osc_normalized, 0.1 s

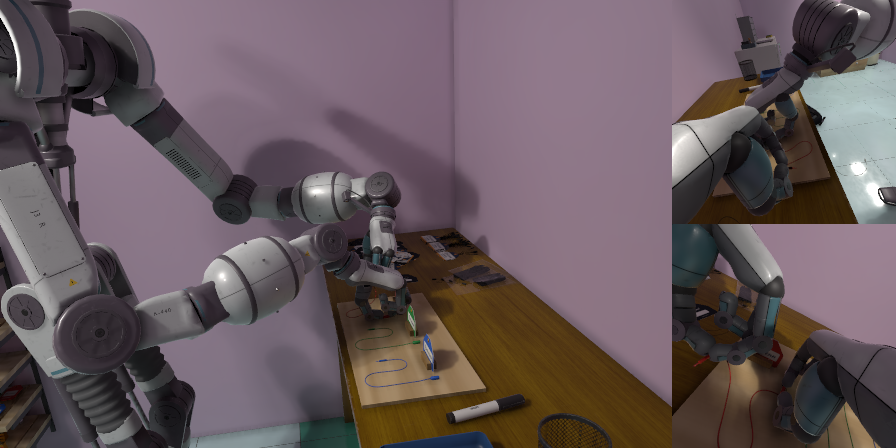R 642 27 11, 7 12 -99, 99 10 8, 1, tips 24 41 134, 27 71 136, 8 55 81. L 600 132 56, -35 -13 -93, -33 94 -1, 0, tips 24 -48 133, 28 -65 136, 9 -55 82. Base. Camera 622 -949 535, -8 96 -28, 99 6 -8

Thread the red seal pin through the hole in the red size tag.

[-0.002, 0.001, -0.003, 0.000, 0.000, 0.000, 1.00, 0.000, 0.000, 0.000, 0.000, 0.000, 0.000, 0.000, 0.000, 0.000, -0.001, 0.001, -0.003, 0.000, 0.000, 0.000, 1.00, 0.000, 0.000, 0.000, 0.000, 0.000, 0.000, 0.000, 0.000, 0.000, 0.000, 0.000, 0.000]
